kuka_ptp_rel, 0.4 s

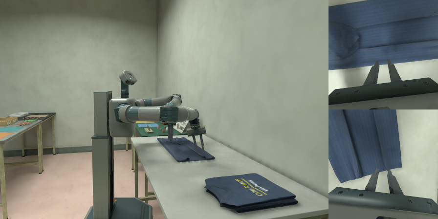R joints 98 49 -102 113 -99 76 -17, 615 -251 70, 23 3 -97, 97 -13 22, 32. L joints 99 16 -95 124 96 -83 121, 420 -4 94, 0 1 -100, 24 -97 -1, 30. Torso joints 612. Base. Camera 304 -1769 520, 4 99 -11, 100 -3 1

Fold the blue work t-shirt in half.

R: PTP_REL {A1 0.44, A2 -3.47, A3 0.43, A4 -7.09, A5 5.28, A6 1.97, A7 10.54}
R: GRIP(36.0)
L: PTP_REL {A1 -0.16, A2 -7.52, A3 0.64, A4 -8.19, A5 0.41, A6 -0.39, A7 -0.49}
L: GRIP(38.4)
